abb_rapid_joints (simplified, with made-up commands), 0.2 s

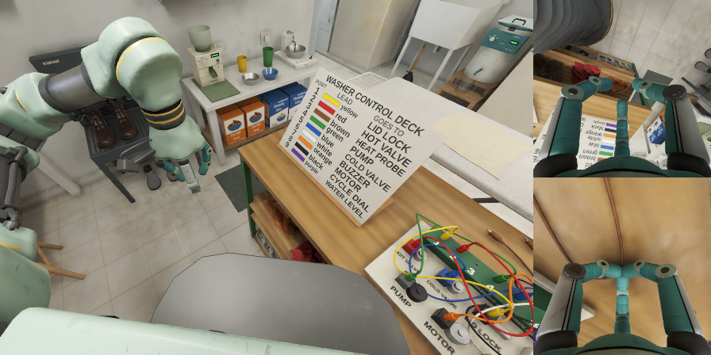R joints 65 96 -102 66 -88 68 -122, 209 -748 822, 0 0 -100, -39 -92 0, 0, tips 0 -9 134, 6 3 135, -5 4 134. L joints 85 46 -65 130 -132 139 122, 371 199 1046, 0 0 -100, 0 100 0, 34, tips 0 25 147, 21 -12 146, -22 -12 146. Torso joints 377. Base. Camera 100 7 1406, 62 7 -78, 12 -99 0
T_ROB_R: MoveAbsJ [64.7,96.2,-102.1,66.2,-88.4,67.5,-121.7], v10, fine, tool0;
T_ROB_R: g_MoveTo 0.0;
T_ROB_R: Set_thumb [0.0,-9.1,133.8];
T_ROB_R: Set_index [6.1,3.2,134.7];
T_ROB_R: Set_middle [-4.7,3.5,134.0];
T_ROB_L: MoveAbsJ [84.9,45.7,-65.1,129.6,-132.2,138.9,121.7], v10, fine, tool0;
T_ROB_L: g_MoveTo 34.0;
T_ROB_L: Set_thumb [0.0,25.0,146.6];
T_ROB_L: Set_index [21.5,-12.3,146.4];
T_ROB_L: Set_middle [-21.9,-12.4,146.3];
Set_torso [377.1];
Set_base [0.0,0.0,0.0];

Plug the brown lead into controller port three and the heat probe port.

T_ROB_R: MoveAbsJ [64.5,96.9,-102.5,66.4,-87.7,67.1,-121.8], v20, fine, tool0;
T_ROB_R: g_MoveTo 0.3;
T_ROB_R: Set_thumb [0.0,-3.3,129.2];
T_ROB_R: Set_index [-2.8,-1.8,128.2];
T_ROB_R: Set_middle [1.9,-0.7,128.1];
T_ROB_L: Set_index [21.8,-12.4,146.5];
T_ROB_L: Set_middle [-22.1,-12.7,146.5];
